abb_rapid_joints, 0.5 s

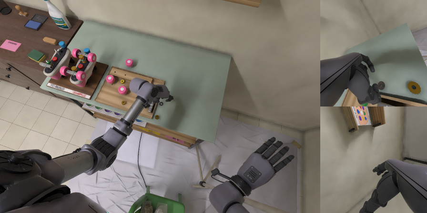R joints -26 0 136 123 21 -151, 444 -255 299, 75 -49 -44, 58 16 80, 96, tips 15 -12 123, 26 105 124, 5 106 125, -16 106 122, -40 102 103. L joints 10 2 85 28 -68 -46, 510 210 44, 0 -1 -100, -75 66 0, 19, tips 15 -23 108, 23 -70 110, 5 -43 74, -11 -40 66, -27 -38 59. Torso joints 602. Base. Head 33 69. Camera 207 30 869, 30 20 -93, 54 -84 0
T_ROB_R: MoveAbsJ [-26.4,0.4,136.0,123.5,20.9,-151.0], vmax, fine, tool0;
T_ROB_R: g_MoveTo 96.0;
T_ROB_R: Set_thumb [15.0,-12.0,123.1];
T_ROB_R: Set_index [25.9,105.4,124.4];
T_ROB_R: Set_middle [5.0,106.2,125.3];
T_ROB_R: Set_ring [-16.1,106.2,121.7];
T_ROB_R: Set_little [-39.7,102.0,103.2];
T_ROB_L: MoveAbsJ [10.0,1.9,84.9,28.0,-67.8,-45.8], vmax, fine, tool0;
T_ROB_L: g_MoveTo 19.2;
T_ROB_L: Set_thumb [15.2,-22.5,108.0];
T_ROB_L: Set_index [23.0,-70.0,109.9];
T_ROB_L: Set_middle [5.0,-43.3,74.4];
T_ROB_L: Set_ring [-11.3,-40.0,66.2];
T_ROB_L: Set_little [-27.0,-37.5,59.4];
Set_torso [601.6];
Set_base [0.0,0.0,0.0];
Set_head [32.9,68.8];

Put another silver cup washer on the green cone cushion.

T_ROB_R: MoveAbsJ [-26.4,0.4,136.0,123.4,20.9,-151.0], vmax, fine, tool0;
T_ROB_R: Set_ring [-16.1,106.2,121.8];
T_ROB_L: MoveAbsJ [5.2,-4.8,84.6,2.4,-53.6,-11.9], vmax, fine, tool0;
T_ROB_L: g_MoveTo 19.7;
T_ROB_L: Set_thumb [15.2,-22.0,108.6];
T_ROB_L: Set_middle [5.0,-43.6,74.8];
T_ROB_L: Set_ring [-11.7,-40.0,66.4];
T_ROB_L: Set_little [-26.6,-37.5,59.2];
Set_base [0.0,0.1,0.0];
Set_head [32.8,68.8];
